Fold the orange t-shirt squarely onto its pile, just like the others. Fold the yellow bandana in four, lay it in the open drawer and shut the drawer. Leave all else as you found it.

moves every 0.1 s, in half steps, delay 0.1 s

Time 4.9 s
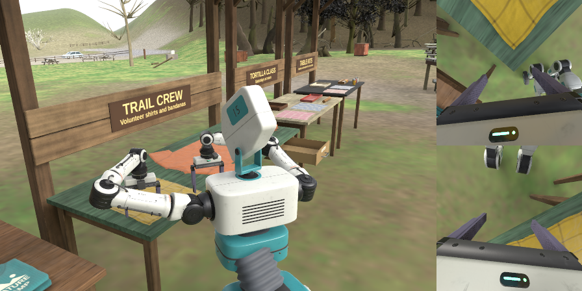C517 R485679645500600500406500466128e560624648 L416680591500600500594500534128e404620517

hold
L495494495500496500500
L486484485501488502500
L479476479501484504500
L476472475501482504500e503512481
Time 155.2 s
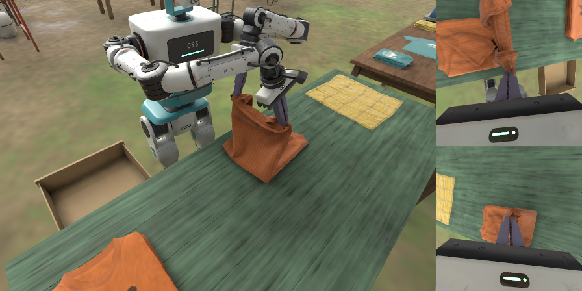C546 R563625400540591509434536434005e464583387 L525625441486595472429471436002e590586505

R488500489500504500500 L493500493500504500500 B500500512
R485500484500504500500 L491500489500506500500 B500500513
R484500482500504500500 L490498488 B500500514
R484500482500504500500 L490500488500504500500 B500500515
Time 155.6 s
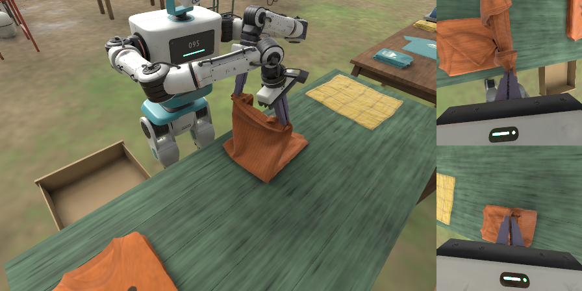C546 R564625401540591510435536433005e465583384 L526625441487595472430471435002e588586507

R483500480500506500500 L490500488500506500500 B500500516
R480500480500506500500 L490500488498506501500 B500500516
R478500476500506500500 L489500486498506501500 B500500517
R478500476500506500500 L486500485500506500500 B500500518
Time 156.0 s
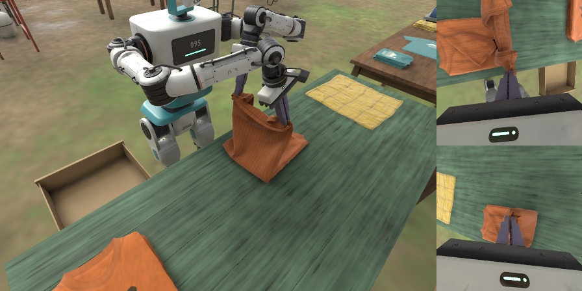C546 R564625402540591510435536433005e466584382 L526625442487595471430470435002e587586510

R479500475500508500500 L486500485500506500500 B500500519
R478500474500508500500e477492486 L486500483500508500500 B500500520
R475500473500508500500 L486500483500508500500e494494480 B500500521
R473498472500508500500 L486498483500508500500 B500500521
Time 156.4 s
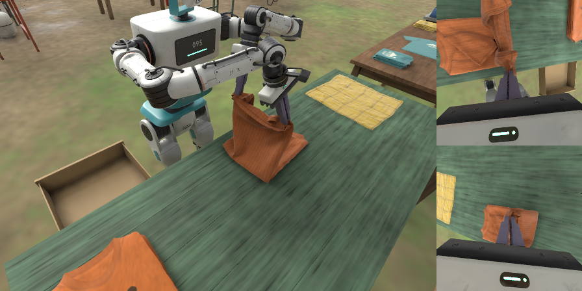C546 R565625402540591510435536433005e468583378 L526625442487595472430471434002e585585512

R472498471500508500500 L485498481498508501500 B500500521
R472502468501508502500 L483500480498508501500 B500500522
R472500468501508502500 L484500479500508500500 B500500523
R470500469500508500500 L484500479500508500500 B500500523
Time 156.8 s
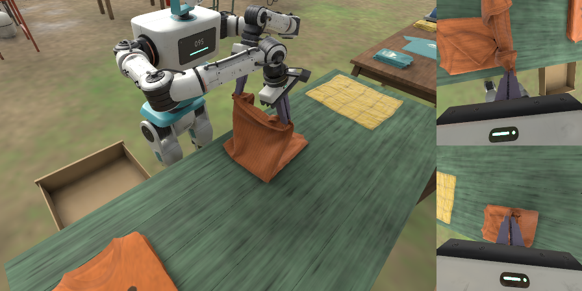C546 R566625403540591510436536432005e469583375 L527625442487595472431471434002e582585516

R469500467498508501500 L483500480500508500500 B500500523
R469500467498508501500 L481500479498510501500 B500500524
R471500466500510500500 L481498479498510501500 B500500524
R470500465500510500500 L481498479500508500500 B500500524
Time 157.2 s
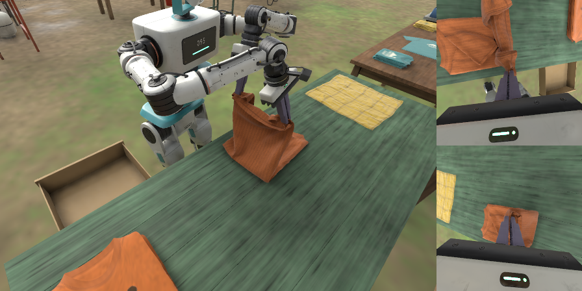C546 R566625403540591510436535432005e471584372 L527625443487595471431470434002e579585519

R468500466500510500500 L481500479500510500500 B500500524
R468500466500510500500 L483500478500510500500 B500500525
R468500466500508500500 L483500478500510500500 B500500525
R468500466500508500500 L480500477498510501500 B500500524
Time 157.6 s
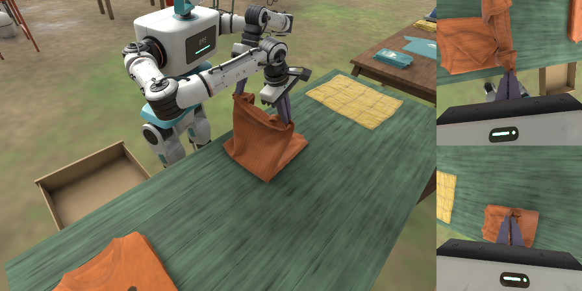C546 R566625403540591510436535432005e473585368 L527625443487595472431471434002e575585521

R467500464501510502500 L480500477498510501500 B500500524
R467500464501510502500e458496482 L481500479500508500500 B500500524
R468500466500510500500 L481500479500508500500 B500500524
R468498466500510500500 L480500477500510500500 B500500524
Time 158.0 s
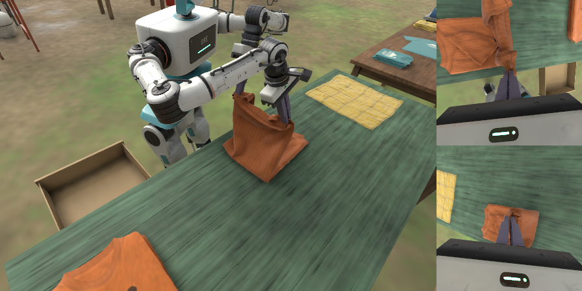C546 R566625403540591510436535432005e474585366 L527625443487595472431471434002e572585524

R469500463500510500500 L483500478500510500500 B500500524
R470500465500510500500 L483500478500510500500 B500500523
R468500466500508500500 L481498479498508501500 B500500522
R468500466498508501500 L481498479498508501500 B500500522
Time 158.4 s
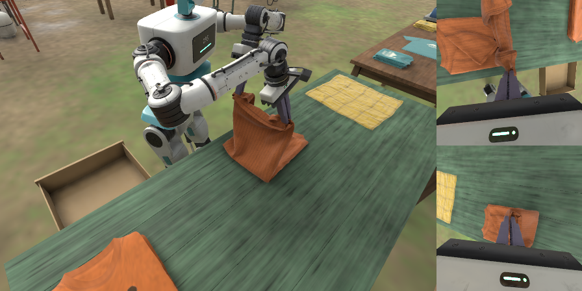C546 R566625403540591510436536432005e475586363 L527625443487595472431471434002e568584526

R469500467498510501500 L483500478500510500500 B500500522
R472500468500510500500 L484502479500510500500 B500500521
R472500468500508500500 L484500479499508498500 B500500520
R472500471500508500500 L483500480499508498500 B500500519
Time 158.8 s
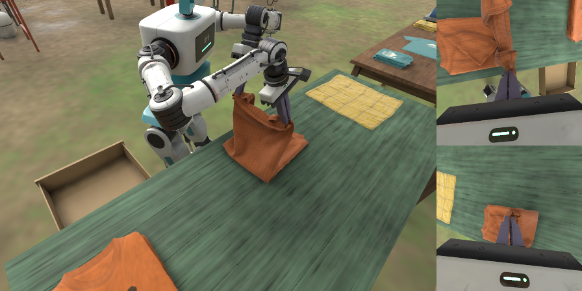C546 R566625403540591510436535432005e476587361 L527625442487595472431471434002e564584527

R473500470500508500500 L484498482500508500500 B500500519
R474500471500508500500 L486500483498508501500 B500500518
R475500473500508500500 L486500483498506501500 B500500517
R477500475500506500500 L486500483500506500500 B500500517
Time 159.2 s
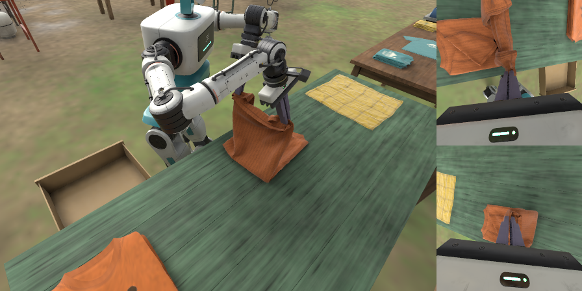C546 R565625402540591509435535433005e476588360 L527625442487595471431470434002e561584528

R477500475501506502500 L487500484500508500500 B500500516
R478500476501506502500 L489500486500506500500 B500500515
R480500477500506500500 L487500487500506500500 B500500514
R481500479500506500500 L486500485500506500500 B500500512
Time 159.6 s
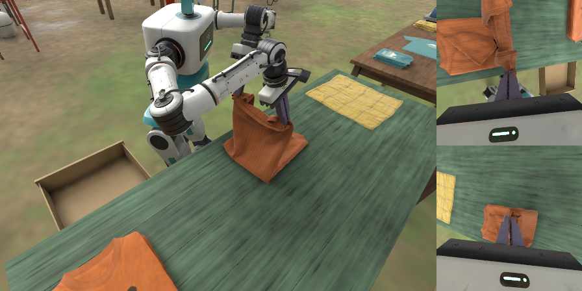C546 R565625402540591510435535433005e477589359 L526625442487595472430471435002e558584529

R481500479500506500500 L489500486500506500500 B500500511
R481500481500506500500 L490500488 B500500511
R485500484 L492500491498504501500 B500500510
R486500485498504501500 L493500490498504501500 B500500508
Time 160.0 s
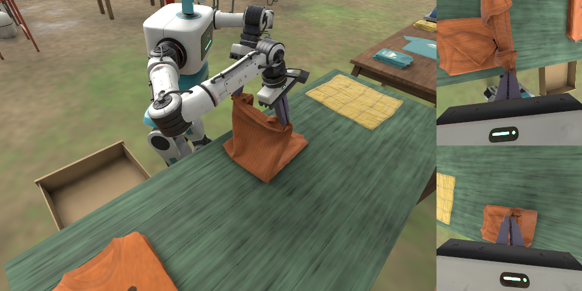C546 R564625401540591510435536433005e476589358 L526625441487595472430471435002e556584529

R487500487498504501500 L493500490500504500500 B500500507
R490498488500504500500 L493500493500504500500 B500500506
R491498489 L494498494 B500500505
R492500491500502500500 L494498494500502500500 B500500504
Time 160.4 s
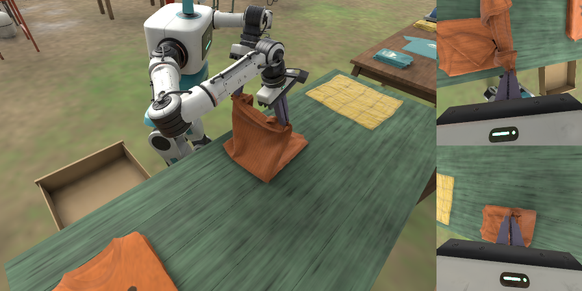C546 R563625400539591509434535433005e476589358 L525625441486595472429471436002e555584529

R493502493 L497500495500502500500 B500500503
R496500493500502500500 L497500495500502500500e498494497
R497500495 L498500497e499494498
R497500495 L496500498e499496498
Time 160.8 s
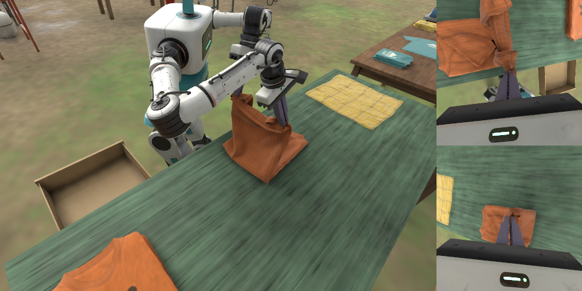C546 R563625399540591509434535434005e475589358 L525625440486595472429471436002e554583528

R496500498500502500500
hold
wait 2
L500500500
hold
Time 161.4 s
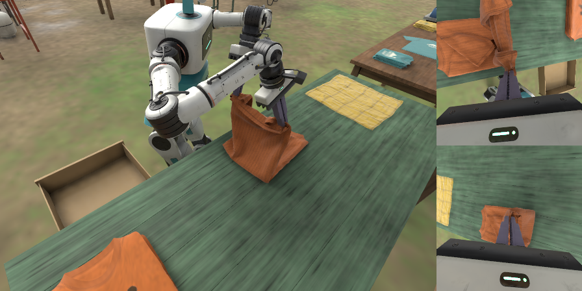C546 R562625399540591508433535435005e474589358 L525625440486595472429471436002e554583528

hold
R506500506499500503500 L506502506
R516502514498500508500 L516502514501502502500
R525506520498500511500 L526504521500502504500
R529508522496500512500 L530508524502502506500
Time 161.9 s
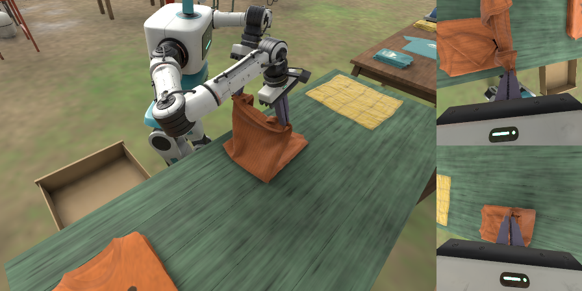C546 R565626402535594508431531434005e482589359 L528626443485595472429470437002e555584531

R530510524497502514500 L531510525
R531512525498502516500 L532512527502502503500
R532514524496500517500 L533514529502502506500
R533516526495500515500 L535518528502502506500
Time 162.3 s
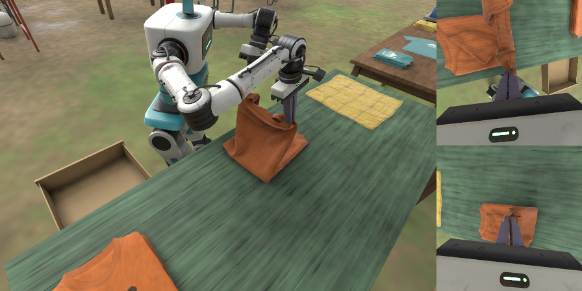C546 R572629407523597505428521434005e497587365 L535628449481595474429468437002e557588537

R535518528495500515500 L535520528500502504500
R532520527495500518500 L533520529502502506500
R532524527495500518500 L533522529
R532526527494500513500 L533526529
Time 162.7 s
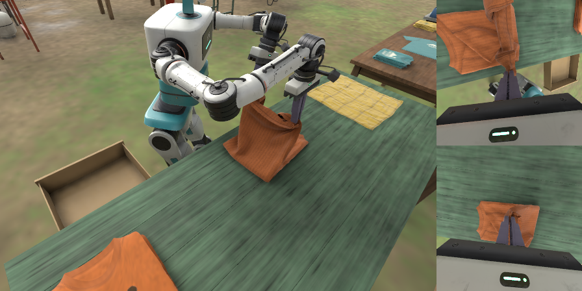C546 R579633413510600502426508433005e511586375 L542633455476594475429466438002e558592544

R531530525493502512500 L532530527501500502500
R531532525492502510500 L531532525
R531536525492500510500 L528536525499502503500
R530538524494500509500 L527538523499502503500
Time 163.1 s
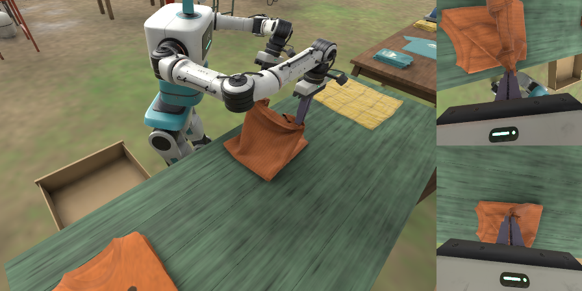C546 R586640419500600496425498434005e522588386 L549640461475594475429465439002e559597550

R526540521494500509500 L527540523499500503500
R523542521494500509500 L525542520
R522540519494500509500e529504548 L522542519
R521540518494500509500 L519540519501500502500e498516518
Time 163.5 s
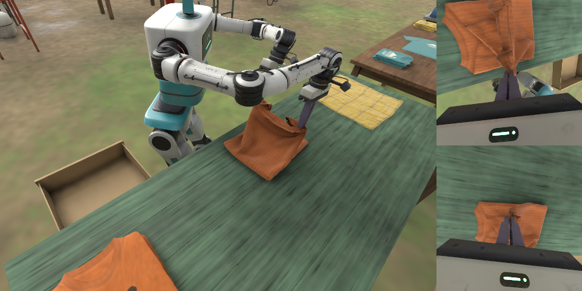C546 R591650424492599492425489434005e529590397 L555650465473593475430464439002e558603554

R520536516494500506500 L518536517e498510516
R516534514496500505500 L516534514
R510524508498500504500 L510524508498500501500
R505510504
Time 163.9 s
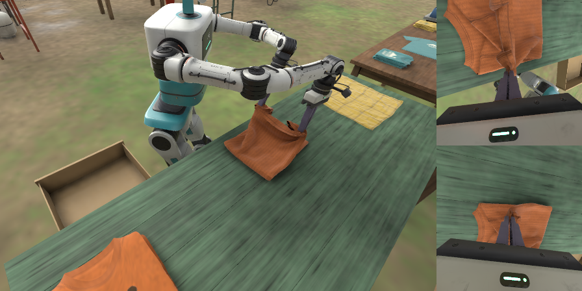C546 R595657426487599489426483435005e534592406 L558657468472593475430463439002e558605557

hold
L500500500
hold
L500500500
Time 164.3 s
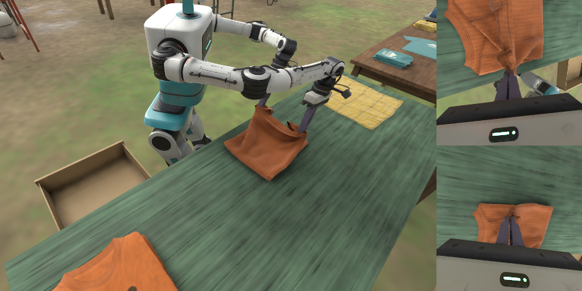C546 R595657426487599489426483435005e534592406 L558657468472593475430463439002e558606557

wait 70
R500502500 L500502500
R505510504 L503510505
R510522508499500503500 L507522510501500502500
R511530510 L507530515
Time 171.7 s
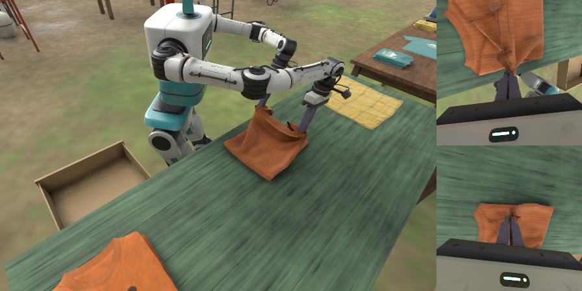C546 R596658427487599489426483435005e535594409 L558659469472593475430463439002e557607558

R511532510 L507532515
R511534510 L507534515
R512536511 L507536515
R512538511497500499500 L509538513
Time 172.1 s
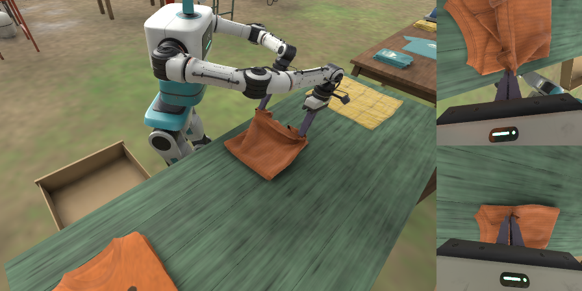C546 R598666429486598488426482435005e536597415 L560666472472593475431462439002e556611561

R511538510 L508538512
R507538507 L508538512502500499500
R507536507 L507538510
R507534507502498499500 L504534507503498498500
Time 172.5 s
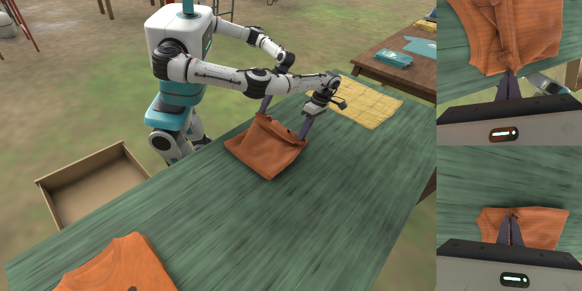C546 R600675431486598487426481435005e537602421 L562675475472593476430463439002e555615562

R506530506 L504530507
R505528504 L503526505501500497500
R504522502501500497500 L503522505501500497500
R502512503 L501514502
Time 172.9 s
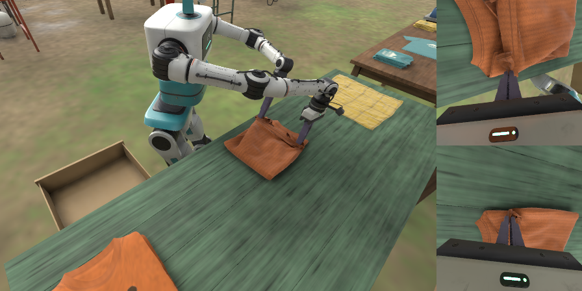C546 R601681432487598488427482434005e537605424 L563681476474594477430465438002e555617563

R500506500
R500502500
hold
hold
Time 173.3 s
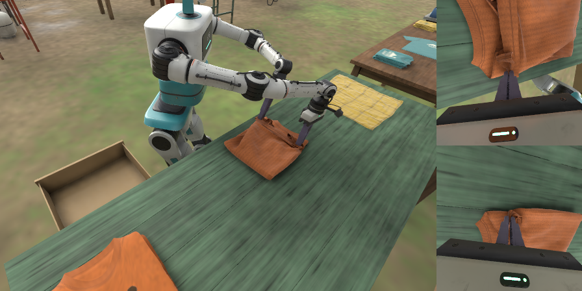C546 R601682433488599488426483434005e537605424 L563682476474594477430466437002e554617562

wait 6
R500500500501500502500
hold
hold
hold
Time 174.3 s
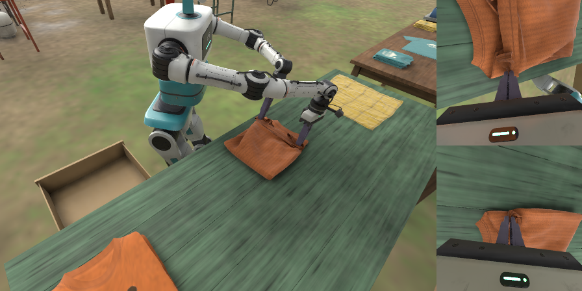C546 R601682433487598489427483434005e537605425 L563682476474594477430466437002e554617562

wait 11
L500500500500502500510
R504500502500500500503 L502500503502502499506
R505500504502500499509 L504500507502500499511
R506500506502500496500 L506500506
R506500506502502496518 L506498506502500499510e502490503
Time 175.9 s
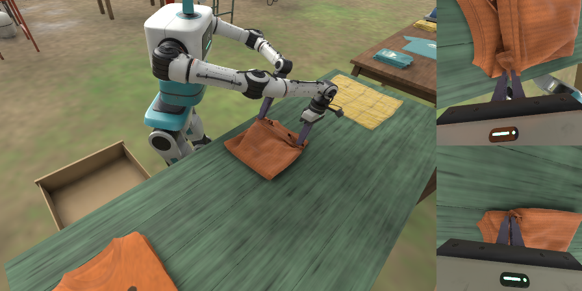C546 R602682433487599489426484434005e537605425 L563682477475594478429466438012e555617563

R506500506503502498500 L506498506
R506498506503500498503 L506498506501500497511
hold
R503498501502500499500 L501496502
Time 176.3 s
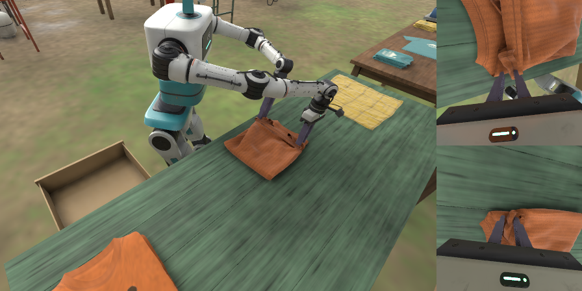C546 R603682434489599492426487434026e537605425 L565682478476595479429468437026e555615563

R501498502
R501494502 L500494500
R500484500501500497500 L500484500502500499500
R499472498502500496500 L499472498505500497500
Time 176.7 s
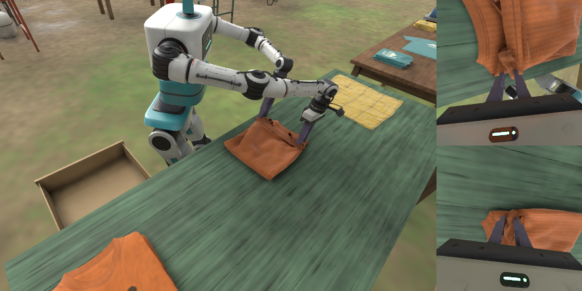C546 R604681435490599492426487434026e537604423 L565681479476595479429468437026e555614563

R495460496504500495500 L497460495506500494500
R494454494505500497500 L497456492506500494500
R493466493505500497500e489480457 L495468492506500494500
R491484494506500494496 L493482490506500491496
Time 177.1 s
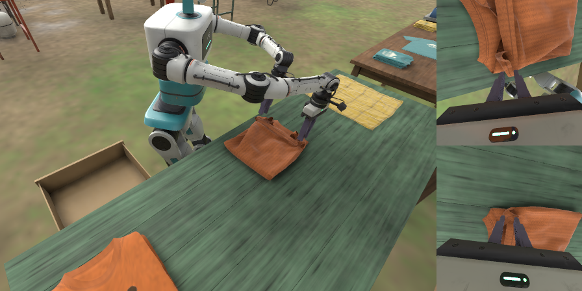C546 R603672434493600495425492434026e535600412 L564672477480596483428474436026e557609561

R489496490506500494500 L493494485511500488500
R486500490507500493495 L493498481513500487494
R481502489507500493500 L490502478513500487500
R476504485507500493500 L488504474512502485500
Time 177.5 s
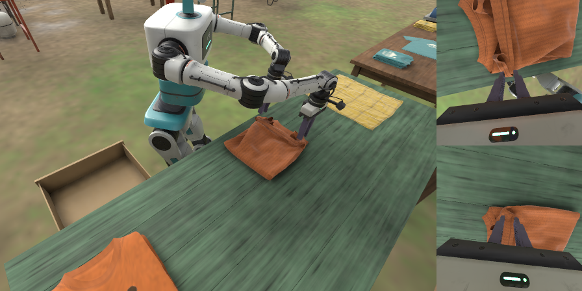C546 R600671432499600499425499434022e531601401 L562671474489599491426486434020e558606553

R475504483507500493500 L486506471512500485500
R472506482507500493496 L486506467513500487496
R471510481508500495500 L484508465513500487500
R470512479507500496500 L484510465510500486500
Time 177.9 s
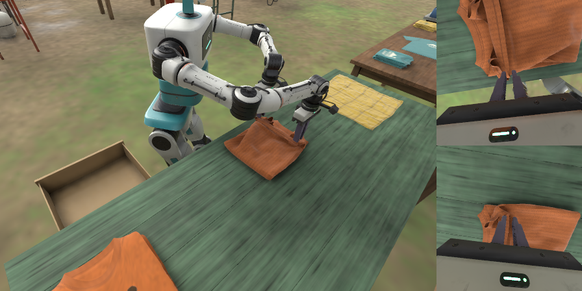C546 R594672428505600505425507434017e523603388 L559672467500600501425500434016e557604540

R471512481506500494500 L484512465510500489500e488490441
R472512482506500494497 L484514465510500489500
R472514482505500497500 L486514467508500490500
R475514483505500497500 L488514470506500491497
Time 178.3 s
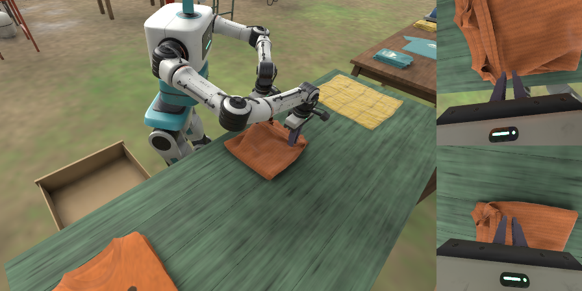C546 R588675423510599509426513435014e515605379 L556675459509599509425512435016e554603527

R486508490 L494508483504500495500
L497502495
hold
R498502501
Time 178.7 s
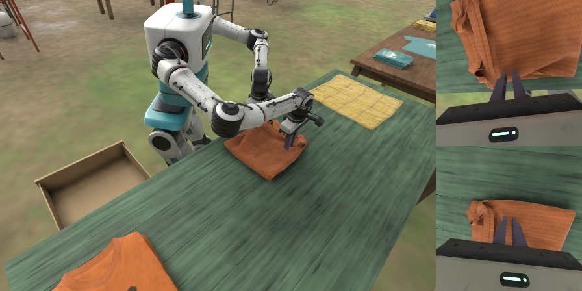C546 R585676422511599511426516435014e512605377 L554676456512599512426517435013e552603523

hold
hold
hold
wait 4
R501504502 L501506502
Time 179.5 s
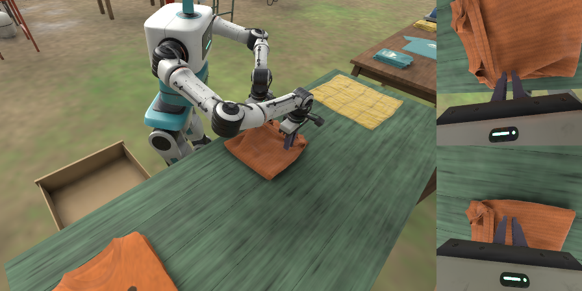C546 R585676422511599511426515435014e512605377 L554676456512599511426516435013e552603523

R504510502 L500512504
R504516502499500498500 L502516506
R503518505 L502518506
R503516505 L500518507
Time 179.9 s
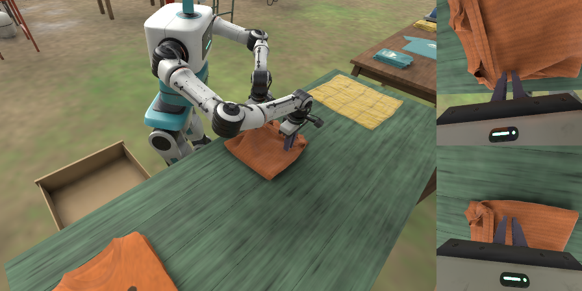C546 R585679422511599510426515435014e513607378 L555679457512599511426516435013e552605524

R505516504 L500518507
R504516502 L502516506497500499500
R501514502502500499500 L503514505
R501506502
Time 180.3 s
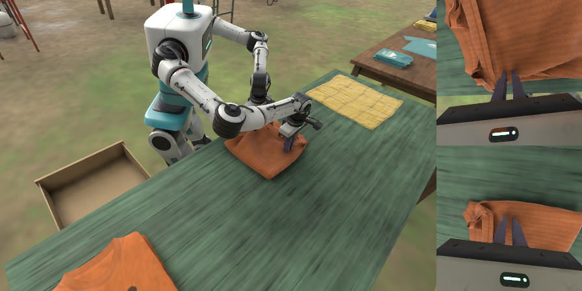C546 R586683423512599511426516435014e513608379 L555683459512599510426516435013e553607526

hold
hold
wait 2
R500502500 L500502500
R500506500e503496501 L500506500
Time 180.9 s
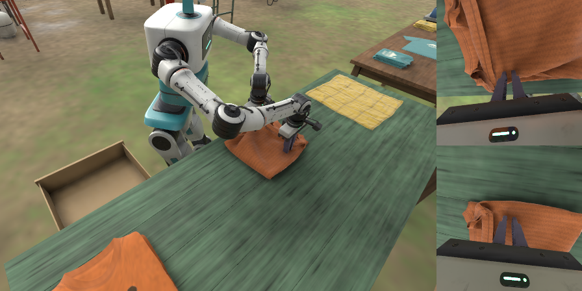C546 R586683423512599511426516435014e513609379 L555683459512599510426516435013e553607526

R500508500 L500510500
R500508500 L500510500
R500510500 L498508501
R500510500 L498510501
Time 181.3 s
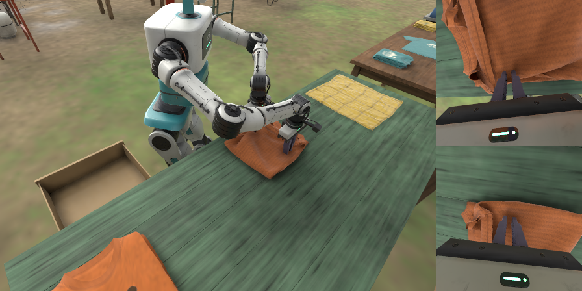C546 R586685423512599511426516435014e513609379 L555685459512599510426516435013e552608526

R500510500 L500512500
R500510500 L501512502
R500500500 L500500500
R500498500
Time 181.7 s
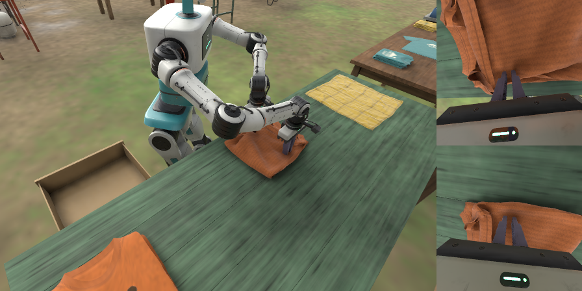C546 R586685423512599511426516435014e513609379 L555685459512599510426516435013e552609526

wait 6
L501502502
R500504500
R500506500
R500506500
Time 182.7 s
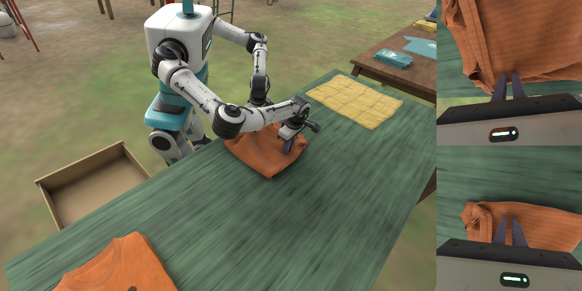C546 R586686423512599511426516435014e513609379 L555685459512599510426516435013e552609526

R500506500
R500508500
R500508500
R500500500 L500500500
hold
